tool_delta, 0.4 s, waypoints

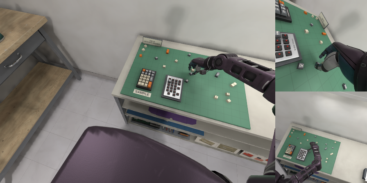R 312 533 409, 0 100 0, -34 0 94, 12, tips 12 22 105, 13 57 105, 6 36 63, -8 34 55, -18 33 50. Base. Camera 588, 0 89 46, 100 0 0

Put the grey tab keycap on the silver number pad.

R481502505500500488501t500500500i500500500m500500500r500500499l500500500 B500500500
